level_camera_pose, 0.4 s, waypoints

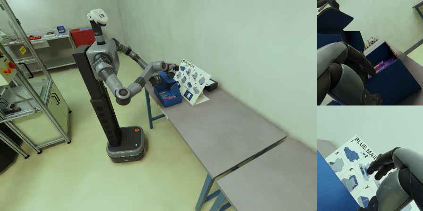R 84 583 1120, 27 91 31, 58 -41 71, 68, tips 16 5 124, 28 90 125, 6 90 125, -16 90 121. L -39 776 1279, 21 84 -50, -32 54 77, 35, tips 17 -21 123, 26 -73 124, 6 -73 125, -15 -73 121. Base. Camera 1737, -3 64 77, 100 5 0
R521646530527591531558459571068t500500500i500500500m500500500r500500500 L490694570521584450468554577035t500500500i500500500m500500500r500500500 B500500500

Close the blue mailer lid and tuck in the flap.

R511654526523595523562467571071t501496499i500499500 L490695570520585451467553578033m500504500r500499500
